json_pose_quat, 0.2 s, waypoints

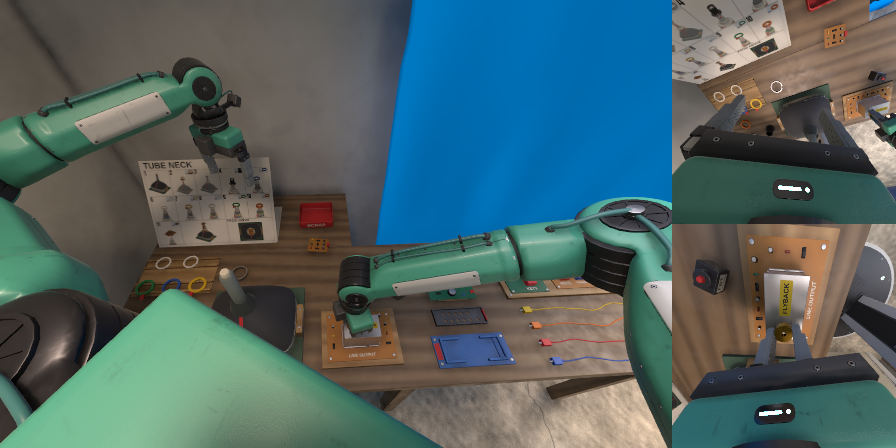R 364 120 100, 0 1 -100, -72 -70 0, 24. L 468 511 352, 0 0 -100, 0 -100 0, 110. Base. Camera 126 41 730, 61 31 -73, 46 -89 0
{"right": {"position": [0.364, 0.120, 0.100], "rotation": [0.002, -0.921, 0.390, 0.003], "gripper": 0.024}, "left": {"position": [0.468, 0.511, 0.352], "rotation": [0.001, 1.000, 0.000, -0.001], "gripper": 0.110}, "base": [0.000, 0.000, 0.000]}

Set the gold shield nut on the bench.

{"right": {"position": [0.365, 0.118, 0.100], "rotation": [0.001, -0.992, 0.130, -0.002], "gripper": 0.000}, "left": {"position": [0.468, 0.511, 0.351], "rotation": [0.000, 1.000, 0.000, -0.001]}}
